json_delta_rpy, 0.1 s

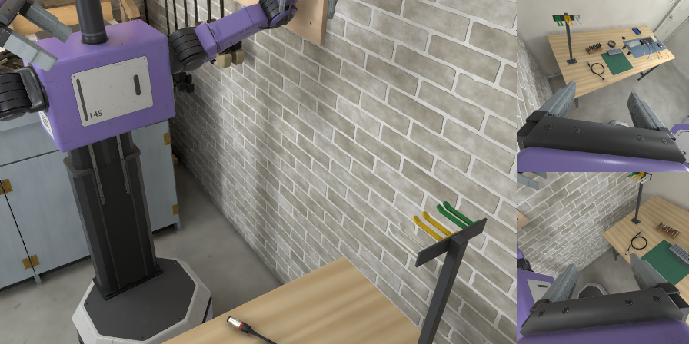R 426 -185 608, 36 66 -66, 84 -54 -8, 94. L 480 328 592, 56 -54 -62, -63 -77 10, 94. Base. Camera 1272 -377 929, -65 48 -59, 59 81 1

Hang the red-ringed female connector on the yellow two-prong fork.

{"right": {"position": {"x": -0.1, "y": 0.0, "z": 0.0}}, "left": {"position": {"x": 0.1, "y": 0.1, "z": -0.1}}}
